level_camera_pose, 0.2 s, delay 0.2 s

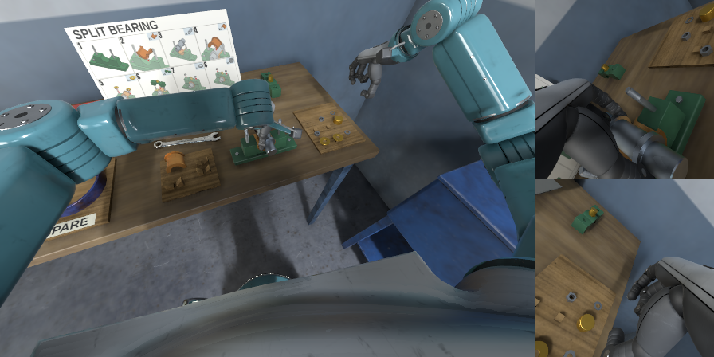R 260 305 493, 0 100 0, -23 0 97, 28, tips 16 17 107, 16 76 108, 6 44 74. L -9 370 387, -5 99 13, -12 12 -99, 49, tips 14 -2 125, 16 -87 126, 6 -45 63. Base. Camera 447, 0 85 53, 100 0 0
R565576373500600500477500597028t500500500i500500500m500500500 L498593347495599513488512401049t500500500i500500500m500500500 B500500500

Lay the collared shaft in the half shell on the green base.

L497593347495599511488511401033t503465497i502532495
